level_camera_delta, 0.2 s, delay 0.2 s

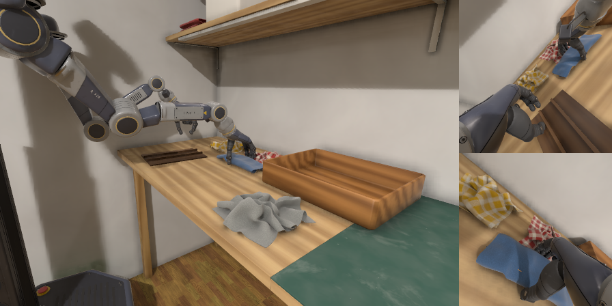R 41 291 963, 3 100 3, 81 -5 58, 80, tips 15 -1 125, 21 94 125, 4 93 126, -12 95 122, -28 93 108. L -195 202 1095, 1 100 0, -94 1 -34, 30, tips 15 -24 124, 24 -69 126, 7 -69 125, -10 -40 66, -22 -39 59. Base. Camera 1070, 0 27 96, 100 -1 0

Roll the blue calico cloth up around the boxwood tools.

R494500496500500500493t500504500i500498500m500499499r500493500l500497501 L500500500500500500501t500500500i500500500m500500500r500500500l500500499
